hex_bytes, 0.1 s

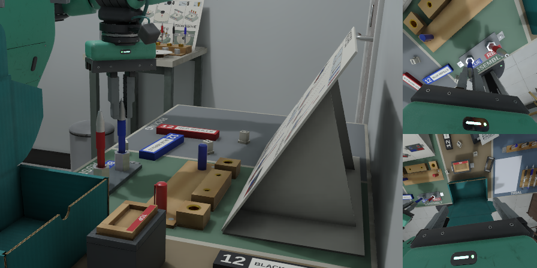R -171 16 528, 0 100 0, -24 0 -97, 110. L -131 221 867, 0 100 0, -89 0 -45, 12. Camera 1156, 1 28 96, 100 -4 0

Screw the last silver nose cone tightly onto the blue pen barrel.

8008008008008008000008008008007F980AAE5FFE
